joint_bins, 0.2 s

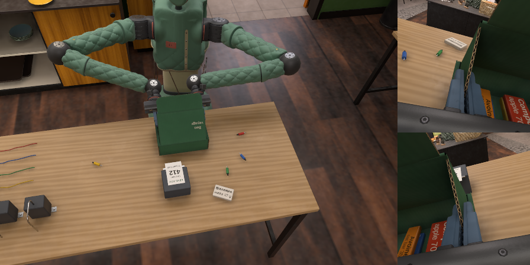R joints 110 43 -108 125 -162 67 98, 806 -72 124, 96 18 -21, 18 -98 -1, 2. L joints 107 44 -103 130 -159 94 101, 764 145 125, 96 20 -21, 21 -98 2, 2. Torso joints 434. Base. Camera 1783 81 1423, -58 3 -81, 0 100 4

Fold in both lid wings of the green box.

128 128 128 128 127 129 128 8 128 128 127 128 127 127 126 8 128 128 128 128
